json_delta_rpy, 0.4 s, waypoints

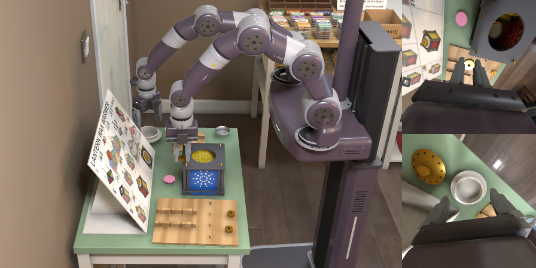R 565 -213 70, 0 0 -100, -74 -67 0, 92. L 462 131 163, 0 0 -100, -100 3 0, 23. Base. Camera 552 1551 1213, -9 -82 -56, -100 9 1

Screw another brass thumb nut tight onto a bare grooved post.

{"right": {"position": {"x": 0.3, "y": 0.1, "z": -0.2}}, "left": {"position": {"x": -14.7, "y": -17.0, "z": -14.4}, "rotation": {"roll": -0.2, "pitch": -0.1, "yaw": -0.2}, "grip": 0.19}, "base": {"forward": 0.0, "left": -0.2, "turn_left": 0.1}}
